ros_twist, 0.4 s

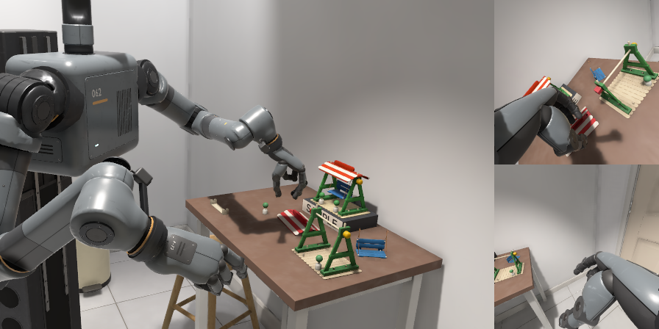R 469 -300 192, 5 64 -77, 100 -8 0, 50, tips 17 1 124, 28 92 125, 6 44 75, -13 40 67. L 499 275 135, -8 4 -100, -91 -41 5, 29, tips 16 -24 123, 26 -69 125, 6 -70 125, -13 -40 67. Base. Camera 666 -935 579, -22 93 -29, 97 24 5

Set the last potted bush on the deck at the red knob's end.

right_twist: {linear: {x: 0.000, y: 0.000, z: 0.000}, angular: {x: 0.00, y: 0.00, z: 0.00}}
right_gripper: {position: 0.050}
right_thumb: {thumb_x: 0.000, thumb_y: 0.000, thumb_z: 0.000}
right_index: {index_x: 0.000, index_y: 0.000, index_z: 0.000}
right_middle: {middle_x: 0.000, middle_y: 0.000, middle_z: 0.000}
right_ring: {ring_x: 0.000, ring_y: 0.000, ring_z: 0.000}
left_twist: {linear: {x: -0.080, y: 0.115, z: -0.055}, angular: {x: 0.53, y: 0.15, z: -0.44}}
left_gripper: {position: 0.030}
left_thumb: {thumb_x: 0.000, thumb_y: 0.000, thumb_z: 0.000}
left_index: {index_x: 0.000, index_y: 0.000, index_z: 0.000}
left_middle: {middle_x: 0.000, middle_y: 0.000, middle_z: 0.000}
left_ring: {ring_x: 0.000, ring_y: 0.000, ring_z: 0.000}
cmd_vel: {linear: {x: 0.000, y: 0.000}, angular: {z: 0.000}}
